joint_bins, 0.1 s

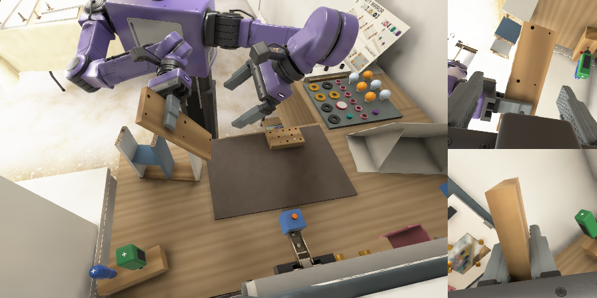R joints 80 -13 109 88 -33 107 62, 531 208 447, 95 22 -20, 11 -89 -44, 20. L joints 113 84 95 96 96 116 -75, 444 346 458, 13 -68 -72, 90 39 -21, 94. Torso joints 826. Base. Camera 794 414 799, -54 -15 -83, -24 97 -2

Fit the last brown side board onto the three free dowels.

132 127 124 127 130 129 120 1 128 128 128 128 128 128 128 255 128 128 128 128
